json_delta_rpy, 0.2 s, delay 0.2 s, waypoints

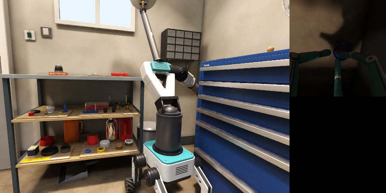R 97 -671 72, -5 -15 -99, -56 -82 15, 16, tips 0 -25 200, 8 5 200, -8 5 199. Base. Camera -744 520 849, 90 -42 -13, -42 -91 3

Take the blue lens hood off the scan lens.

{"arm": {"position": {"x": -1.7, "y": -4.5, "z": -24.0}, "thumb": {"thumb_x": 0.0, "thumb_y": 0.1, "thumb_z": 0.0}, "index": {"index_x": -0.2, "index_y": 0.2, "index_z": -0.5}, "middle": {"middle_x": 0.3, "middle_y": -0.3, "middle_z": -0.1}}}
